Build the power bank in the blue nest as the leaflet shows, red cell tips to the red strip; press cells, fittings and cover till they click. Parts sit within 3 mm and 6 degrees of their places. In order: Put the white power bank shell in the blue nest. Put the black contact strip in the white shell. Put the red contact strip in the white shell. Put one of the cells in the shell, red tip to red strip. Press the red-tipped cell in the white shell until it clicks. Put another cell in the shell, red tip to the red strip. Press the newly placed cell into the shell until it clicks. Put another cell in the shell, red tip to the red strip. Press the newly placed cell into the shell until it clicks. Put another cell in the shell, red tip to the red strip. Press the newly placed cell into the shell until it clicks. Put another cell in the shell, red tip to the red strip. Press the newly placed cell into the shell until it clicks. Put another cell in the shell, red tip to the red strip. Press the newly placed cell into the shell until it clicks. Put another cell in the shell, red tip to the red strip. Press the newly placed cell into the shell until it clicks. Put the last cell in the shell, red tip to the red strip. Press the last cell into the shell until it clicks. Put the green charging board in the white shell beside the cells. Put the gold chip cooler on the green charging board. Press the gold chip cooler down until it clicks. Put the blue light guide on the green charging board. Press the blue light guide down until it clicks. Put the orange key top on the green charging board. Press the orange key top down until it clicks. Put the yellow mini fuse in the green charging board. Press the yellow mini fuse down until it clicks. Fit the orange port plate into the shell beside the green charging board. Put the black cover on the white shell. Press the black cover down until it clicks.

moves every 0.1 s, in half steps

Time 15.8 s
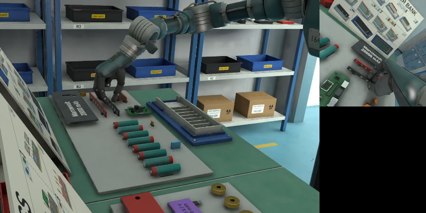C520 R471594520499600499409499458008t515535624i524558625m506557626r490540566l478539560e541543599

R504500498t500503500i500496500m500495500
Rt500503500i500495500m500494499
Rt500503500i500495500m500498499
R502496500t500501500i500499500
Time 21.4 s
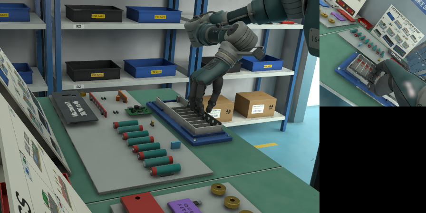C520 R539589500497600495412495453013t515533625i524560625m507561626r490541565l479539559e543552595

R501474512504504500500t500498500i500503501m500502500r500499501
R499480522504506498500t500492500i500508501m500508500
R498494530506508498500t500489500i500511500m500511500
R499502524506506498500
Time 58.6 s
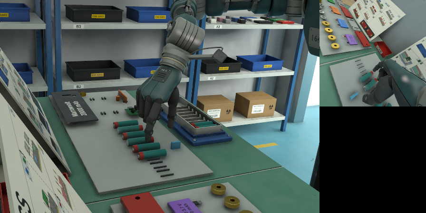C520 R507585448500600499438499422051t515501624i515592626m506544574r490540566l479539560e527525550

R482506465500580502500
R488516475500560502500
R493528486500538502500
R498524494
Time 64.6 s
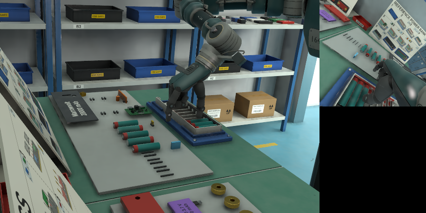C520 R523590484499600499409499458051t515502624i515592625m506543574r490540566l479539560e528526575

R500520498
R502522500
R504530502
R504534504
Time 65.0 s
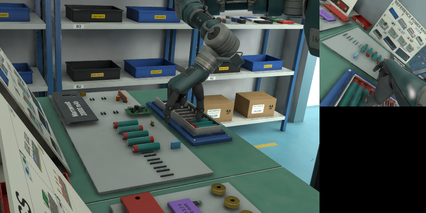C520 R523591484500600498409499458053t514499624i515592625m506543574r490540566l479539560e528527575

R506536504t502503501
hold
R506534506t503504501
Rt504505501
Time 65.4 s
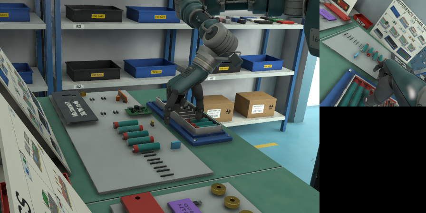C520 R523591484502600499409502458054t513499624i515592625m506543574r490540566l479539560e528527574

R506534508498500508500
Rt504506502
Rt505507502
R506532506
R506522506t505508501
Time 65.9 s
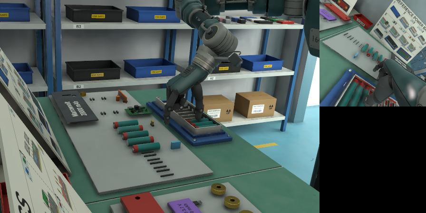C520 R523591484503600499409502458053t514499624i515592625m506543574r490540566l479539560e528527575

R506508506
R506496504t505508501
R504484500
R497470490e498482496
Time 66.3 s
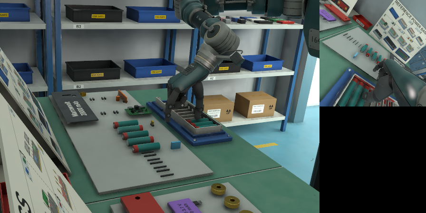C520 R523589484500600499409500458046t518507625i515592625m506543574r490540566l479539560e528527575

R489464477t498498500
R469476448t497495499
R449492421t497495499
R438500408
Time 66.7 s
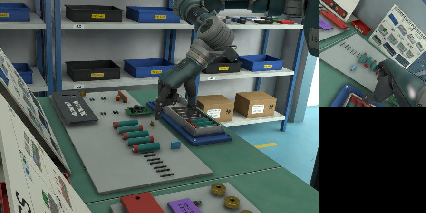C520 R515585472499600499409499458050t516503625i515592625m506543574r490540566l479539560e527525567

R438500408500502500500e497498416
R440498409
R445500415
R458514436
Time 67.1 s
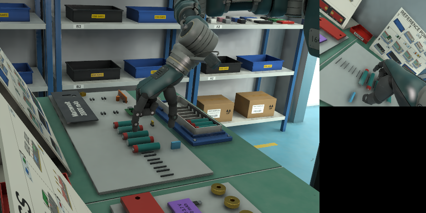C520 R504585456500600499409500459051t515502624i515592625m506543574r490540566l479539560e527525549

R476526459
R489524481
R498516494
R502508500
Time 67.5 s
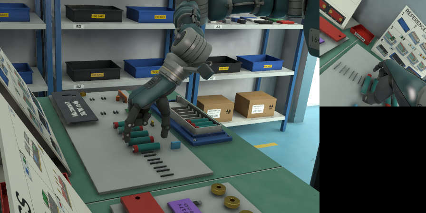C520 R500590450500600499409499459051t515502624i515592625m506543574r490540566l479539560e528528543

hold
hold
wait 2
R504504498500502502500
R504508496
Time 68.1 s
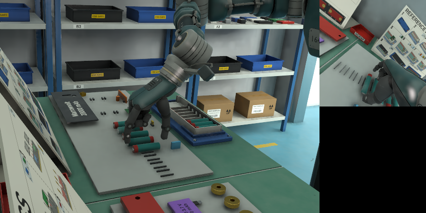C520 R500591450499600499409498460051t515502624i515592625m506543574r490540566l479539560e529529543

R506516498
R504520500t500503500i501497500
R502518500t500508500i501492500e502504494
R502512498t500508500i500494500
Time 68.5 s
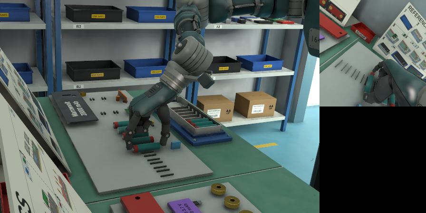C520 R500594450499600499409498460043t515507624i515586625m506543574r490540566l479539560e529530542

Ri500495500m500500499l500500499
R502502500t500510500i500490500m500500497r500501498l500500497
Rt501517499i501483499r500500497
Rm500500497r500500497l501500497
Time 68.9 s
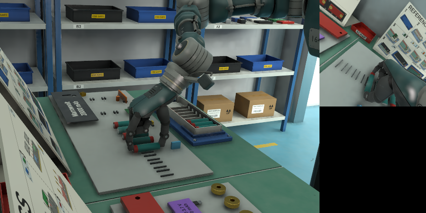C520 R500595450499600499409498460040t515509624i515584625m506544571r490540563l479539557e529530542

R502500500t501519498i502482498m500500497r500500497l501501497
R502492500m500500497r500500497
R504480500m500500497r500500497l500500498
R504462502i501482498m500500497r500500497l500500498
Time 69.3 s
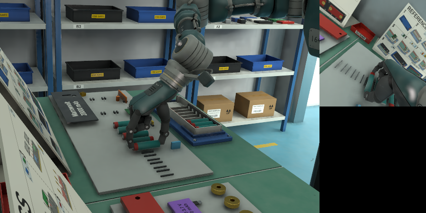C520 R500593450499600499408499460039t515509624i516584625m506544568r490540560l479540554e529529542

R511452509
R530458538m500500497r500501498l500501498
R552472571e490482569
R564486590e491484587
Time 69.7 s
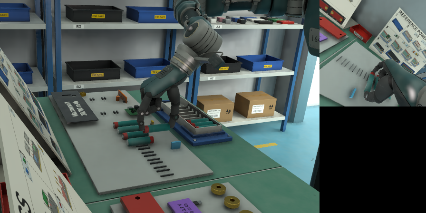C520 R507585460498600498408498460039t515509624i515584625m506544564r490541558l479541552e527525551

R568494594500498498500m500501498r500501499l500501499
R570502592502498498500
R570498592
R570502592502498500500r499501499e511498581
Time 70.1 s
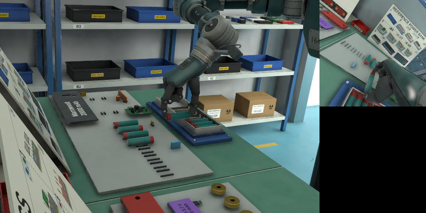C520 R521585480498600498409498459040t515509624i515584625m506545563r490542557l478542551e527525569

R565502588e515498577
R554504571e514500563
R541510552e513506545
R524514529e508506528
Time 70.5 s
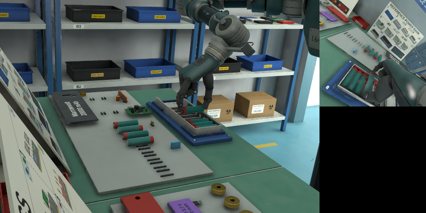C520 R531586494498600498409498458040t515509624i515584625m506545563r490542556l478542551e530525582

R511514511e503502512
Re500500504
hold
hold
hold
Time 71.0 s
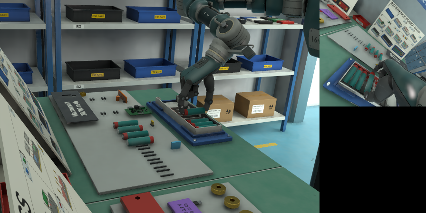C520 R531587494499600499409498458040t515509624i515584625m506545563r490542556l478542551e530525583

R504506498498500506500
R508510498495502510500
R508510498496504508500
R506508498498502504500t501514499i500487499
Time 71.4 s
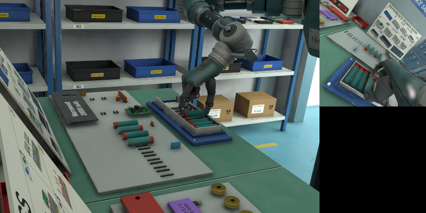C520 R532589494494600497409493460040t515509624i515584625m506545563r490542556l478542551e530527583

R502504498t500505500i500496500
Rt501500500i500501500
Rt501499500i501501500
Rt500498500i500501500
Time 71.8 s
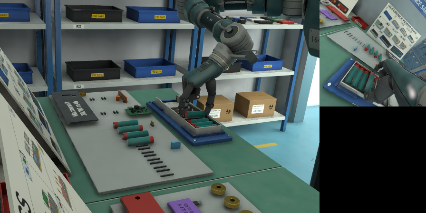C520 R532589494494600496409493460042t515508624i515586625m506545563r490542556l478542551e530528582

Rt500497500i500502500
Rt500494500i500505500m500500502r500499501l500499501
Rt500492500i500505500m500499506r501497503l500500503
Rt500492500r500499506l500499504
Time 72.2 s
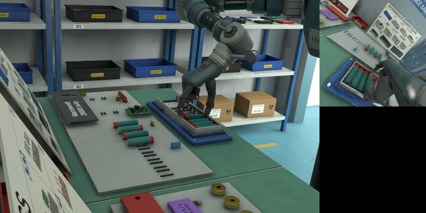C520 R531589494494600496409493460046t515506624i515590625m506544564r490542557l478541552e530528582

Rt501492500m500500506r500499505l501497504
R502500500500500500500m500500506l501498504
R494496496504498494500t500501500r500500502l501499504
R484492493505496490500t500503500m500500503r500500502
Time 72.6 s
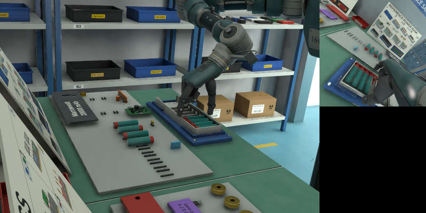C520 R531590494495600497409495459055t515498624i515592625m506544573r490540563l479539558e530527582

R465492484t500504500r500500502
R453498477t500502500r500500502
R459504478500500498500
R473508488
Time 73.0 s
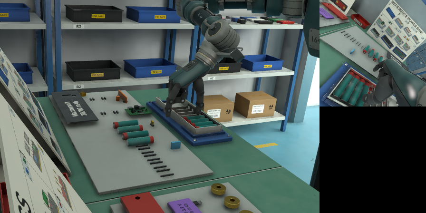C520 R523589490499600499409499458051t515502624i515592625m506544574r490540565l479539559e530526581

R490514495
R500520498
R504522498500500502500e500506496
R504530500
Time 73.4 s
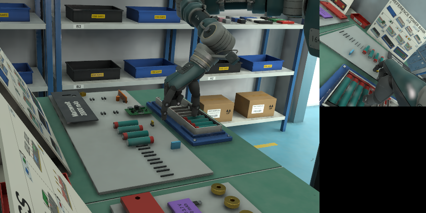C520 R521591489500600498409499458052t514500624i515592625m506544574r490540565l479539559e529526580

R504534502
R504536506
Rt504504501
Rt504505501
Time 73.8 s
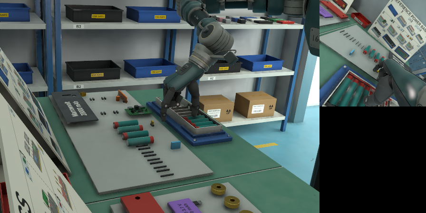C520 R521591488502600499409501458054t513499624i515592625m506544574r490540565l479539559e529526580

hold
Rt504506501
R506532506t505506501
R506520506t505507502
R506508506t505507502
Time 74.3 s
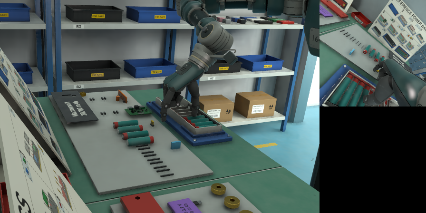C520 R521591489502600500409502458052t514500624i515592625m506544574r490540565l479539559e529526580

R506496504t505507502
R504484502
R498472492t504505500
R487466479t499499499
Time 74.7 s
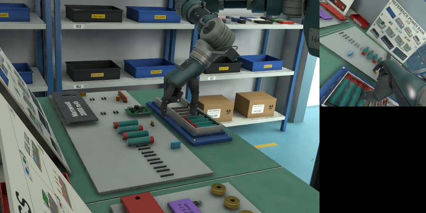C520 R520587488500600499409499458046t519507625i515592625m506544574r490540565l479539559e529525580

R465476452t497496499e490484459
R446488427500502502500t497495499e486490435
R435498414500504500500e487496421
R435498414
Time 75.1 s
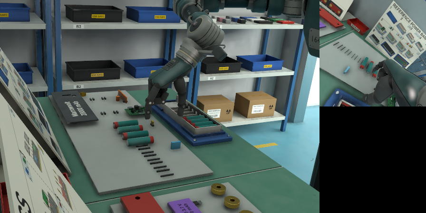C520 R509585473500600499409500460051t516502624i515592625m506544574r490540566l479539559e527523568

R437498418
R441502423498502502500
R456514442
R474526465500502502500
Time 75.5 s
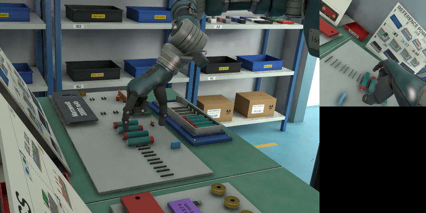C520 R498587459500600499408499460051t516502624i515592625m506544574r490540566l479539559e527525553

R489524485
R498516494
hold
hold
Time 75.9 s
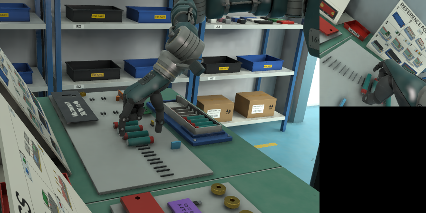C520 R496590458499600499408499461051t516502624i515592625m506544574r490540566l479539559e527527550

hold
R504504498500498500500
R506510498500496500500
R506516498500496500500e502506500
R504520500t500504500i500497500e502508498
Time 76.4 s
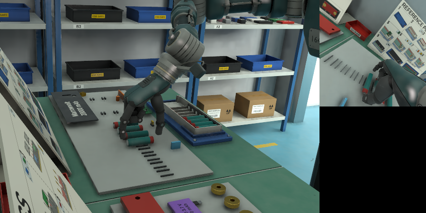C520 R497591458499600499409499459051t516502624i515592625m506544574r490540566l479539559e527528550

R502518500t500509500i500491500e502508498
R502514500t500505500i500499500e500504498
Rt500506500i500494500m500500499e500502498
Rt500512500i501489500m500500497r500501498l500500498
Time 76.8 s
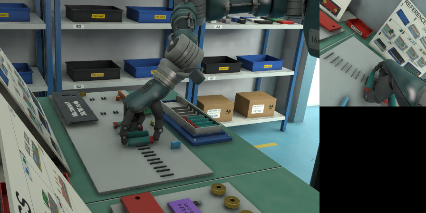C520 R497595458499600499409499459043t516508624i515587625m506544574r490540566l479539559e528529550

Rt500518499i501481499r500500497l501500497
Ri501483499m500500497r500500497
Rt501518498i501482498m500500497r500500497l501501497
R504490498m500500497r500500497
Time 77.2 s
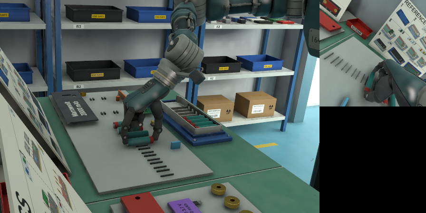C520 R497595458499600499409499459040t515510624i515584626m506544570r490540562l479539556e528529550

R504478498m500500497r500500497l500500498
R504460500500496500500m500500497r500501497l500500498
R506452506500488500500
R515458519500458500500m500500497r500501498l500501498
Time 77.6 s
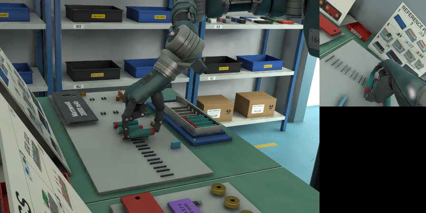C520 R497588458499600499410499455039t515510624i515584625m506544566r490541559l479540553e527526552

R528474532500428500500e497478576
R533490542500414500500m500501498r500501498e501484586
R535496542500410500500e504486574
R532500536500414500500m500501499l500501499e505486556
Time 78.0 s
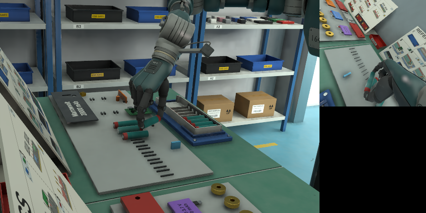C520 R503585466500600500448499415040t515510624i515584625m506545564r490542557l479541552e527522568

R530498532500420500500r499501499e504492538
R530500532500422500500
R530500534500420500500
R532500536500418498500
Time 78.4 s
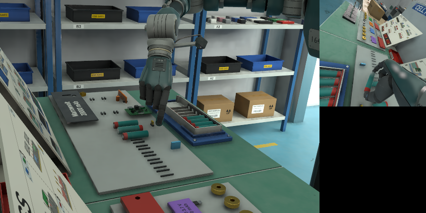C520 R508585472499600500495500400040t515510624i515584625m506545563r490543556l478542551e528523575

R534500538502414498500
R536500540502410498500e501526488
R538500540500408498500e499518478
R536500540500408498500e496510468
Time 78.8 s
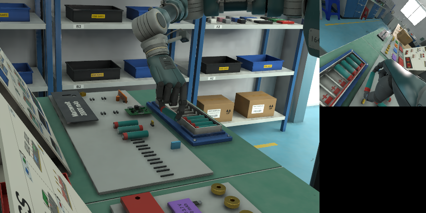C520 R515585482499600499561500420040t515510624i515584625m506545563r490543556l478542551e528528574

R536500540502406498500e496506462
R536500540502406498500e496502460
R536500540502408498500e496500460
R536500540504408500500e496488462
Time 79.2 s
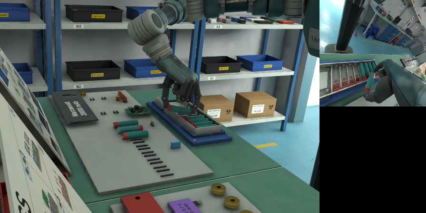C520 R522585490500600499597500474040t515510624i515584625m506545563r490543556l478542551e527529567

R536498540504408500500e496486464
R534500536502414500500e496488470
R528504530502432498500
R519510521504452498500
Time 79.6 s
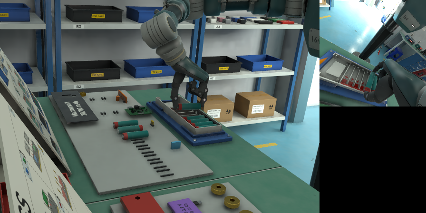C520 R528585497499600499596501527040t515510624i515584625m506545563r490543556l478542551e527526562

R511512511502476500500
R506512504502492500500
hold
hold
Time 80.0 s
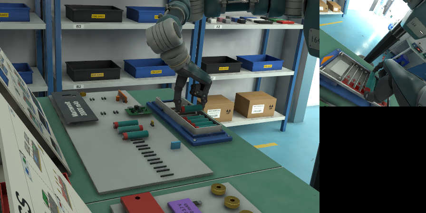C520 R529587499500600501591500542040t515510624i515584625m506545563r490543556l478542551e527527561

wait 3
R502500498
Rt502518498
R504498498
hold
hold
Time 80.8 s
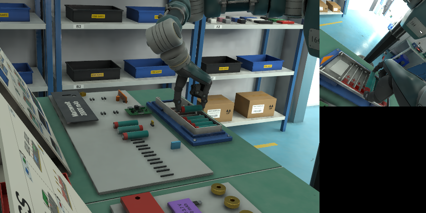C520 R529587499500600501591499542040t516510624i515584625m506545563r490543556l478542551e527527561

R498502498505496490500
R496506498509494479500e500500462
R496508498507496484500
R498504498e499492484
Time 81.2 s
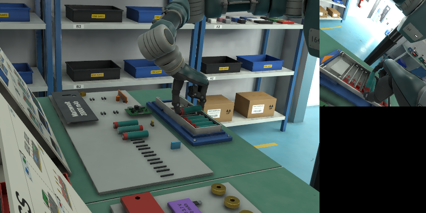C520 R529588499510599505589489544040t516510624i515584625m506545563r490543556l478542551e527527556

R502504502498500504500e498492498
R502504502496500508500
R504506502497500510500
R506504500497500510500t501513499i501487499
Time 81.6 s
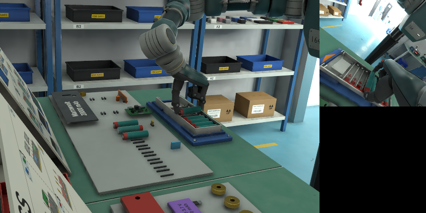C520 R528589499506600503589494544040t516510624i515584625m506545563r490543556l478542551e527526557

R506502500t500505500i500496500
R504500500t500499500i500501500
Rt500499500i500501500
Rt500498500i500501500
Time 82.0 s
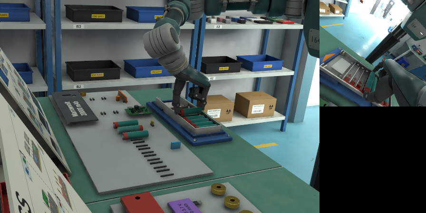C520 R529589499503600502589496545042t516509624i515586625m506545563r490543556l478542551e527525558

Rt500497500i500502500
Rt500493500i500505500m500499502r500499501l500499501
Rt499492500i500505500m500499505r500497503l501498503
Rt499493500i500503500m500498507r500498506l501498505
